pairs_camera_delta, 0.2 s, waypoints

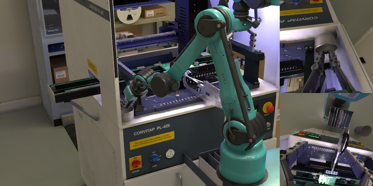R 428 -169 1761, 5 92 39, -92 20 -34, 116. L -62 53 1779, -33 44 84, -85 24 -46, 14. Camera 1692, -5 -92 -40

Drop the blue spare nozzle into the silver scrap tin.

R: position x=+0 y=+0 z=+0 rotation rx=+0.0 ry=+0.0 rz=+0.0 | L: position x=+0 y=+12 z=+6 rotation rx=-0.1 ry=+0.0 rz=-0.1 grip=+12
